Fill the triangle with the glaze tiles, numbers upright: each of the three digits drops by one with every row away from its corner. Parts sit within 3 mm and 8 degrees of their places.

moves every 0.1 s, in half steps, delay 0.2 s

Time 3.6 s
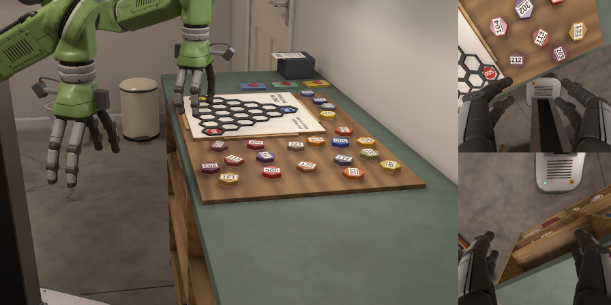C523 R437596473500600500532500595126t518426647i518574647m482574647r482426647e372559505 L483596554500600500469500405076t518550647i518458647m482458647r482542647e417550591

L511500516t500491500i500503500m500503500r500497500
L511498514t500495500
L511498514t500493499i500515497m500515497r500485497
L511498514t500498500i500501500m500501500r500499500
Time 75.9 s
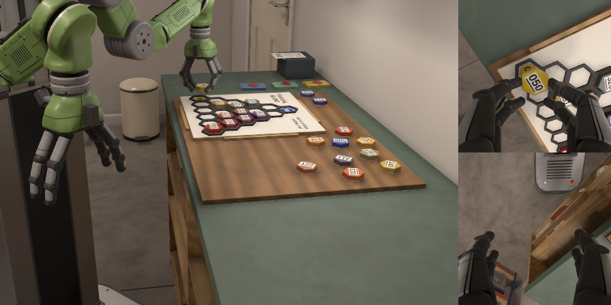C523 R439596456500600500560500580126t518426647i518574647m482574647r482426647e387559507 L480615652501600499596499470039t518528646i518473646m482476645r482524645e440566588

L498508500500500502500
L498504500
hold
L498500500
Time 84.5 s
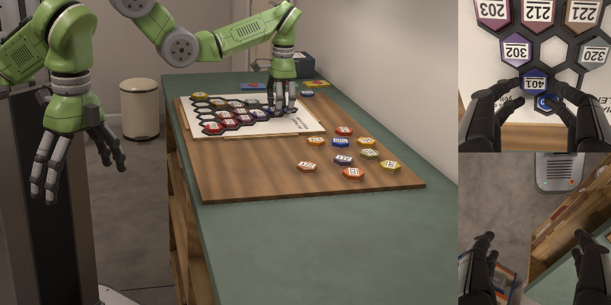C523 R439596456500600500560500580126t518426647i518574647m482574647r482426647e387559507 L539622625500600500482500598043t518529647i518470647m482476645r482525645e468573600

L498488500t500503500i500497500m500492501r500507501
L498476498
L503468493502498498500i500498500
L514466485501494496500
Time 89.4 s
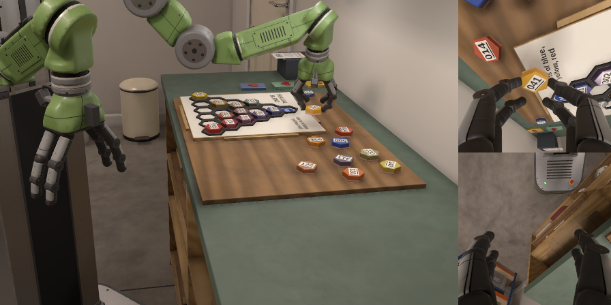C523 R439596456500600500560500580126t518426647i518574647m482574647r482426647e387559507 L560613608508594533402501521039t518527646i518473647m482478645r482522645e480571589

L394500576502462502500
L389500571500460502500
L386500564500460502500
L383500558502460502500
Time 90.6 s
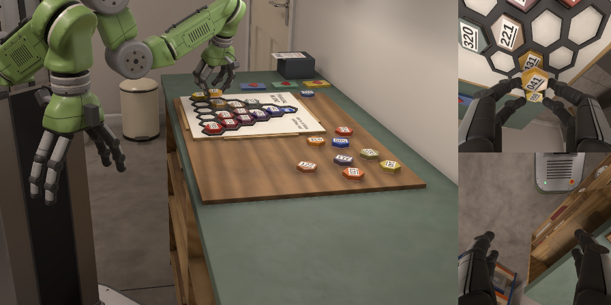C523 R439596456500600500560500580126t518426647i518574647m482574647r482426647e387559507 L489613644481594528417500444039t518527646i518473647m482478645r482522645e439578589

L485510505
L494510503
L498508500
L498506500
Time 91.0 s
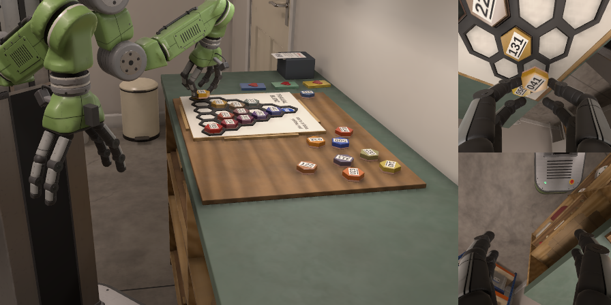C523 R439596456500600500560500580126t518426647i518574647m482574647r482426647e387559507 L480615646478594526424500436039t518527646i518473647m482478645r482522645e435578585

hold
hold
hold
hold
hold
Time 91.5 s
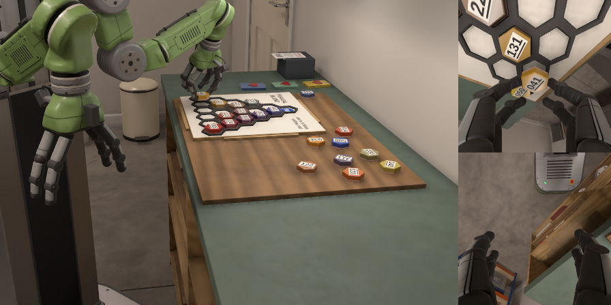C523 R439596456500600500560500580126t518426647i518574647m482574647r482426647e387559507 L480616646478594526424500436039t518527646i518473647m482478645r482522645e435578585

L500500500
hold
L500500500
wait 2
L500512502500502500500
L500522502t500498500i500505499
L498520502502502500500t500499500i500502500
L498512500t500501500i500499500m500499500r500501500
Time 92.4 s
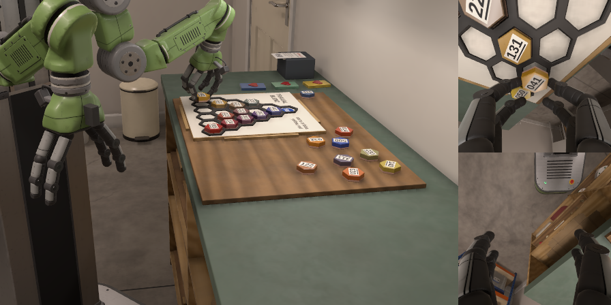C523 R439596456500600500560500580126t518426647i518574647m482574647r482426647e387559507 L480618646478594526423499436039t518527646i518473647m482478645r482522645e435579585

Li500498500m500498500r500502500
Lt500502500i500498500m500497500r500503500
L498500500t500502500i500497500m500497500r500503500
Lt500503500i500497500m500496500r500504500
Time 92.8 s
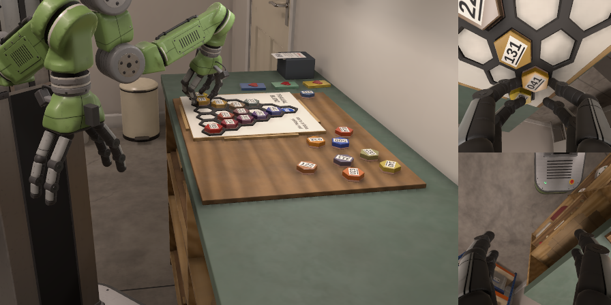C523 R439596456500600500560500580126t518426647i518574647m482574647r482426647e387559507 L480620646478594527423500437042t518529647i518471647m482477645r482523645e434579585

Lt500502500i500498500m500494501r500506501
L498498500i500498500
L498488500t500503500i500496500m500494501r500506501
L500476500498502500500i500497500m500495500r500505500
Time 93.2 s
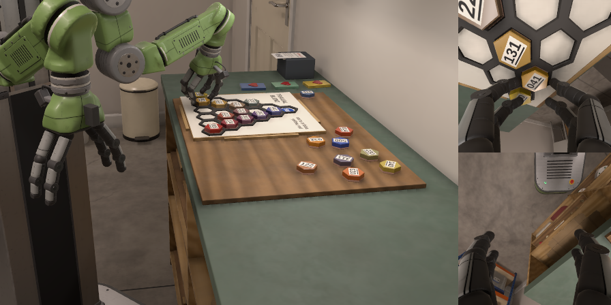C523 R439596456500600500560500580126t518426647i518574647m482574647r482426647e387559507 L480620646478594527423500437046t518531647i518469647m482472646r482528646e434579585

L508470499498508500500m500496500r500504500
L521472494498516498500
L550482487495538497500
L578492480493560497500
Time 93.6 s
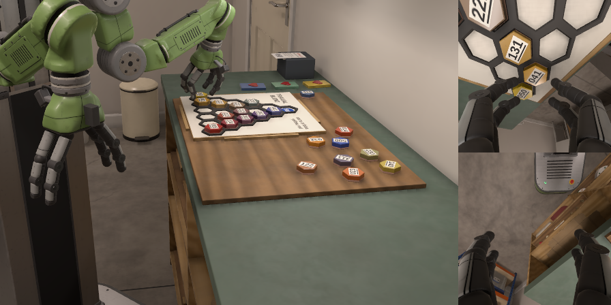C523 R439596456500600500560500580126t518426647i518574647m482574647r482426647e387559507 L481616646479594527420500440052t518534647i518466647m482467646r482533646e435579585

L600498471491576498500
L612502465489586496500
L616502456489590498500
L615500450488590500500
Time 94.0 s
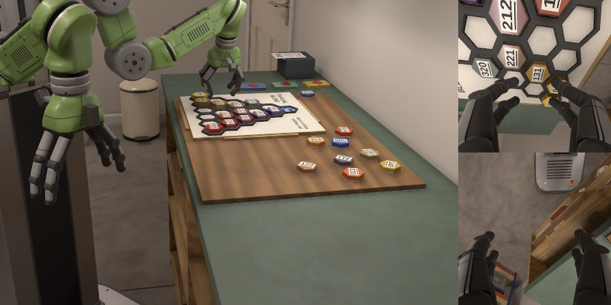C523 R439596456500600500560500580126t518426647i518574647m482574647r482426647e387559507 L499614641494596528402499481052t518534647i518466647m482466646r482534646e438579589

L615498440488592500500
L611500431488590502500
L608500421489590504500
L604500414491592506500
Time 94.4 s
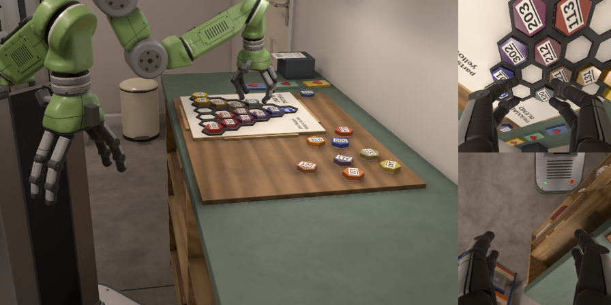C523 R439596456500600500560500580126t518426647i518574647m482574647r482426647e387559507 L521614631507598521408499538052t518534647i518466647m482466646r482534646e449578593

L599498407491590506500
L597498399493590507500
L594498393495590507500
L590500390496590509500
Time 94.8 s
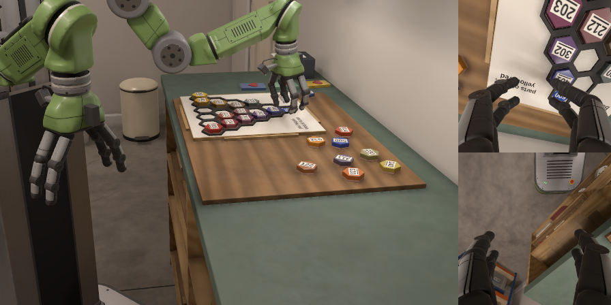C523 R439596456500600500560500580126t518426647i518574647m482574647r482426647e387559507 L546615610511599506457499590052t518534647i518466647m482466646r482534646e464575595

L583502387498588509500
L579504386499586508500
L568508394501578508500
L556512408501566506500
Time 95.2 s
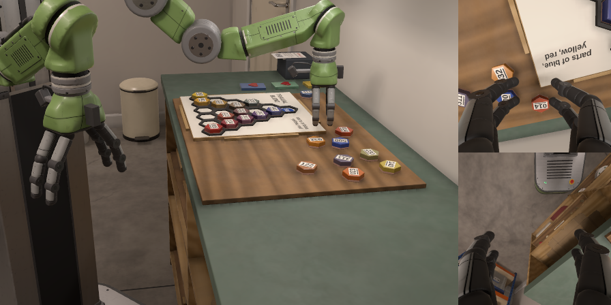C523 R439596456500600500560500580126t518426647i518574647m482574647r482426647e387559507 L565616587504600500521499598052t518534647i518466647m482466646r482534646e484567590

L536516439500544502500
L517514468500524500500
L504510489500510498500
L500506500
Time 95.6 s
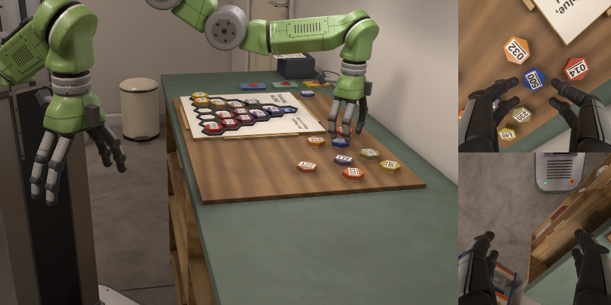C523 R439596456500600500560500580126t518426647i518574647m482574647r482426647e387559507 L576619570499600500559500581052t518534647i518466647m482466646r482534646e499557582

hold
hold
hold
L498512500t500499500i500502500m500501500r500499500
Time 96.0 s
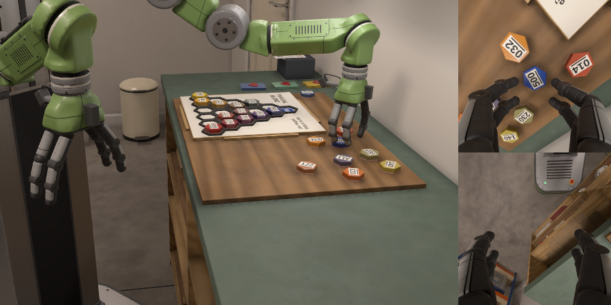C523 R439596457500600500560500580126t518426647i518574647m482574647r482426647e387559507 L576621569500600500561500579052t518534647i518466647m482466646r482534646e500556581

L498524500t500496499i500506499m500505499r500495499
L496522501t500498500i500502500m500502500r500498500
L498512502t500495500i500505500m500504500r500496500
Lt500496501i500504501m500504501r500496501
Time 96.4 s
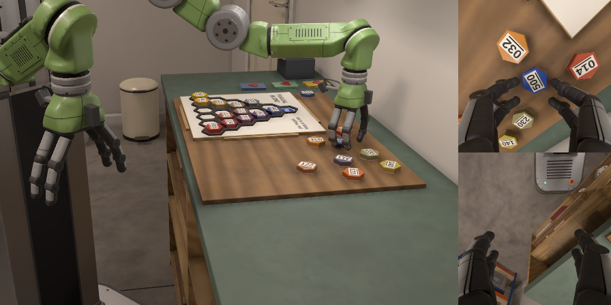C523 R439596456500600500560500580126t518426647i518574647m482574647r482426647e387559507 L576624569500600500561500579047t518532646i518469646m482468646r482532646e500557581

L498496500t500495500i500505500
L496486501t500496500i500504500m500504500r500496500
L496474501t500497499i500504499r500497499
L495462507500494500500t500497499i500506498m500503499r500497499
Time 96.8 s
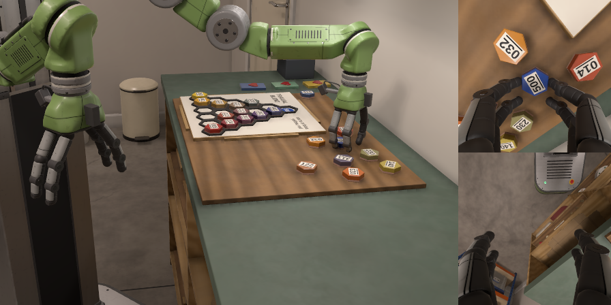C523 R439596456500600500560500580126t518426647i518574647m482574647r482426647e387559507 L576625570500600500561500579040t518528647i518472647m482472647r482528647e500557581

L491456520500484500500t500495499i500508498m500504499r500496499
L482462548500464500500
L473470574500442500500i500506499
L464482594500426502500
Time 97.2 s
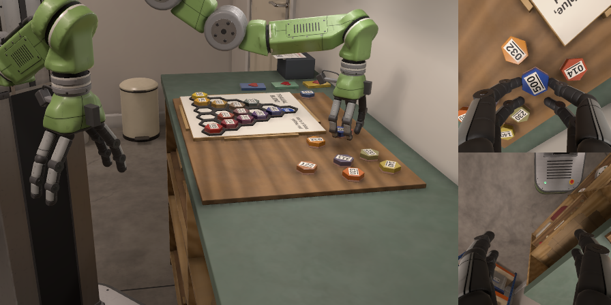C523 R439596456500600500560500580126t518426647i518574647m482574647r482426647e387559507 L575617573501600500554500584038t518527647i518473647m482476646r482524646e499557582

L458492605500418502500
L455498612500414500500
L453500612500412500500
L453498608500414502500
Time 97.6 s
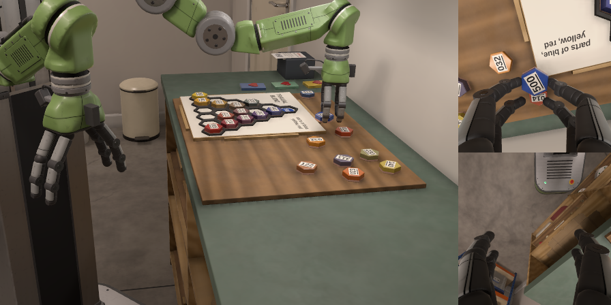C523 R439596457500600500560500580126t518426647i518574647m482574647r482426647e387559507 L568615593500600500502500600038t518527647i518473647m482477646r482523645e492562590

L451498609500414502500
L448500607502414502500
L446502603502416502500
L448502595500422502500
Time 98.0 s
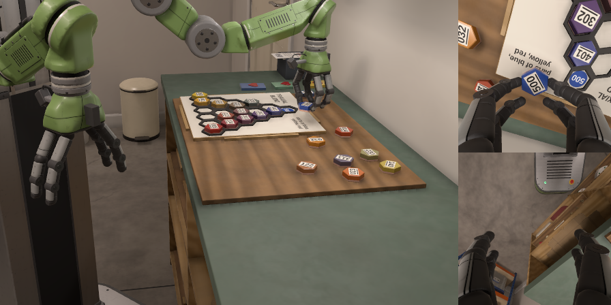C523 R439596456500600500560500580126t518426647i518574647m482574647r482426647e387559507 L558615617501600500442501581038t518527647i518473647m482477646r482523645e485566599

L456504581500434500500
L471504552502456500500
L483504528502476500500
L492506510
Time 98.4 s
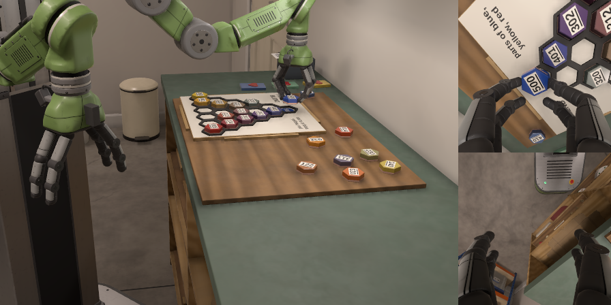C523 R439596457500600500560500580126t518426647i518574647m482574647r482426647e387559507 L549616635500600500408501540038t518527647i518473647m482477646r482523645e479569606

L496508503500498502500
L498506498
L498502498
hold
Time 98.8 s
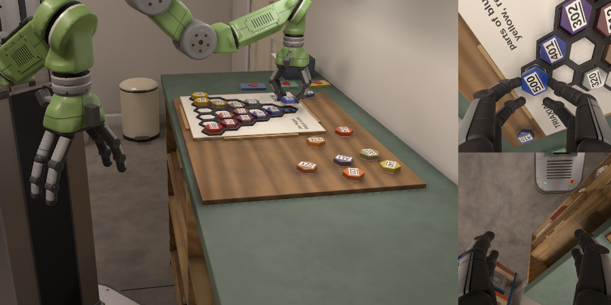C523 R439596456500600500560500580126t518426647i518574647m482574647r482426647e387559507 L548617638500600500406500534038t518527647i518473647m482477646r482523645e478569607

hold
hold
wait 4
L496508499
L494520499t500497499i500505499
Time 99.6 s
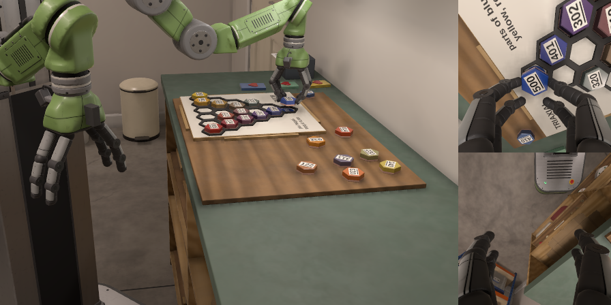C523 R439596456500600500560500580126t518426647i518574647m482574647r482426647e387559507 L548618637499600500406499534038t518527647i518473647m482477646r482523645e479569607

L496520499t500499500i500502500
L498512500t500501500i500499500m500499500r500501500
L498504500500500498500t500501500m500498500r500502500
Lt500502500i500498500m500497500r500503500
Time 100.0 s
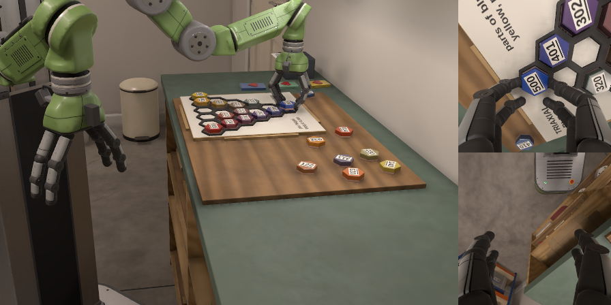C523 R439596456500600500560500580126t518426647i518574647m482574647r482426647e387559507 L547621637499600500406499534039t518527647i518473647m482477646r482523645e478570606

Lt500503500i500497500m500497500r500503500
Lt500504500i500496500m500496500r500504500
Lt500502500i500498500m500495501r500505501
L498496498m500495501r500505501
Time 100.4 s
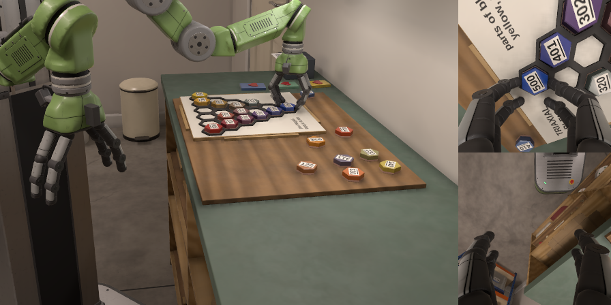C523 R439596456500600500560500580126t518426647i518574647m482574647r482426647e387559507 L547622638500600500406500534042t518529647i518471647m482475646r482525646e478571606

L498486498t500502500i500498500m500494501r500506501
L498476500
L501468506502502500500
L507466517504508499500m500498500r500502500
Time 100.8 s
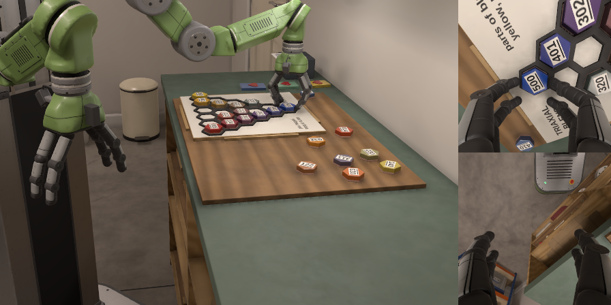C523 R439596457500600500560500580126t518426647i518574647m482574647r482426647e387559507 L547621637500600500406500534048t518532647i518468647m482469647r482530646e478570606

L519476539509516496500
L534488563515526493500
L543494580518534489500
L546494587520536486500
